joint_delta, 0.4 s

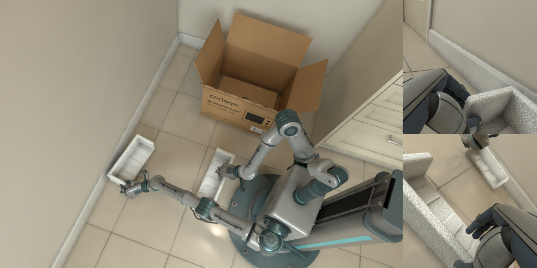R joints 146 -2 37 140 44 42 -60, 361 -26 127, -5 -13 -99, 95 29 -8, 47, tips 15 16 122, 21 79 123, 4 79 122, -13 79 119, -27 81 106. L joints 81 3 8 27 63 39 -9, 816 307 66, 81 -7 -58, -13 -99 -5, 14, tips 16 -32 122, 21 -63 123, 5 -60 122, -13 -57 119, -27 -60 108. Torso joints 57. Camera 324 467 1519, 19 -41 -89, -84 -54 7

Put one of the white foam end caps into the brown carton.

R429468484472426539545490t500506500i500498500m500494500r500493500l500493501 L500500500501500500500486t500485495i499508498m500505498r500503499l500500500
